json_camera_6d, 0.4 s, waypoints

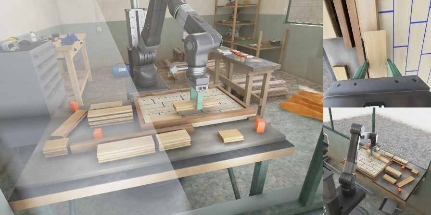R 135 -18 816, 5 90 43, -22 -41 88, 55. Base. Camera 1226, -5 -90 -43
{"arm": {"position": [0.135, -0.018, 0.816], "rotation": [-0.975, 0.135, -0.175, -0.216, -0.415, 0.884], "gripper": 0.055}, "base": [0.000, 0.000, 0.000]}

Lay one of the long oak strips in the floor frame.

{"arm": {"position": [0.154, -0.020, 0.831], "rotation": [-0.975, 0.138, -0.173, -0.216, -0.417, 0.883], "gripper": 0.045}, "base": [0.000, 0.000, 0.000]}
